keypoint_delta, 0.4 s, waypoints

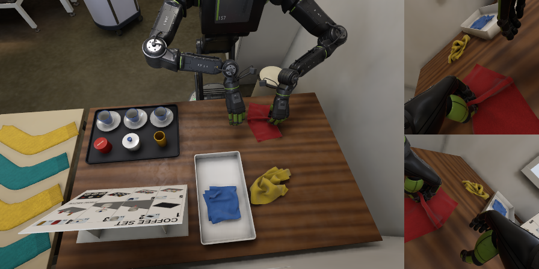R 161 725 460, 0 100 0, 33 0 -94, 56, tips 15 12 125, 21 82 126, 4 82 125, -12 83 121, -28 85 109. L 344 787 474, -3 100 5, 5 -5 100, 0, tips 16 -37 123, 21 -52 125, 4 -51 124, -12 -48 121, -28 -50 109. Base. Camera 802, 1 90 44, 100 -1 0

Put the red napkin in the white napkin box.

R509502501501500497498500505t500502500i500499500m500500500r500499500l500500500 L507501483488491537486497538t501483494i499510496m500504498r500501500l500502500 B500500500
